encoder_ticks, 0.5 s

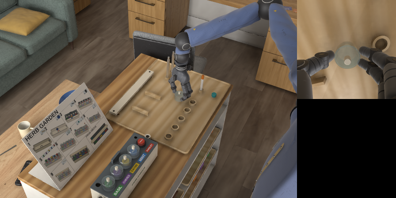R joints 110 53 -129 101 -67 7 -26, 744 -452 44, -1 0 -100, -95 33 1, 52, tips 0 -38 177, 15 37 178, -15 37 178. Torso joints 666. Base. Camera 131 930 1407, 37 -63 -68, -86 -51 0
3301,2655,585,3193,1290,2133,1750,52,0,-38,177,15,37,178,-15,37,178,666,0,0,2048

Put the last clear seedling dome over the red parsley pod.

3301,2656,587,3196,1291,2131,1752,32,0,-26,175,15,27,177,-15,28,177,666,0,0,2048
